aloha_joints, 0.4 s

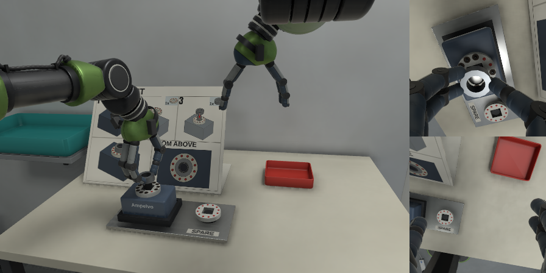R joints -1 30 68 40 -102 78, 653 -137 259, 12 2 -99, 30 -95 2, 126, tips 0 -72 146, 12 71 147, -12 71 147. L joints -14 3 82 7 -46 168, 536 95 116, 0 0 -100, 92 -39 0, 27, tips 0 21 145, 12 -23 146, -12 -23 146. Torso joints 836. Base. Camera -17 -187 419, 91 23 -34, 23 -97 -5
[-0.248, 0.060, 1.431, 0.130, -0.796, 2.936, 0.21, 0.000, 0.021, 0.145, 0.012, -0.023, 0.146, -0.012, -0.023, 0.146, -0.021, 0.522, 1.194, 0.698, -1.773, 1.363, 1.00, 0.000, -0.072, 0.146, 0.012, 0.071, 0.147, -0.012, 0.071, 0.147, 0.836, 0.000, 0.000, 0.000]

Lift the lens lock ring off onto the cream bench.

[-0.124, -0.025, 1.585, 0.224, -0.887, 2.788, 0.09, 0.000, 0.008, 0.140, 0.012, -0.011, 0.142, -0.012, -0.013, 0.143, -0.125, 0.230, 1.497, 0.746, -1.588, 1.206, 0.71, 0.000, -0.053, 0.146, 0.012, 0.051, 0.147, -0.012, 0.051, 0.147, 0.836, 0.000, 0.000, 0.000]
